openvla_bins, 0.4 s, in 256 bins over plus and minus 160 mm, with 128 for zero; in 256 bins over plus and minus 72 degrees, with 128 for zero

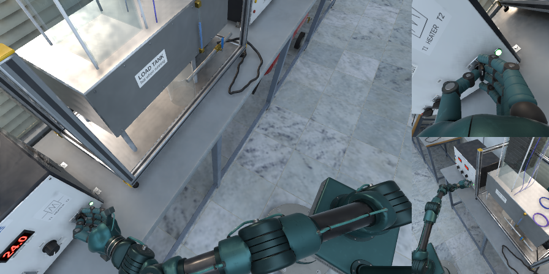R -390 271 700, -84 -27 48, 52 -12 84, 6, tips 0 -10 143, 35 4 144, 12 14 147, -12 14 147, -35 4 144. Camera 1716, -5 -50 -86

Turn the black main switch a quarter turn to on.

129 128 128 131 129 126 14 128 121 130 128 128 127 128 134 130 128 135 130 128 128 127
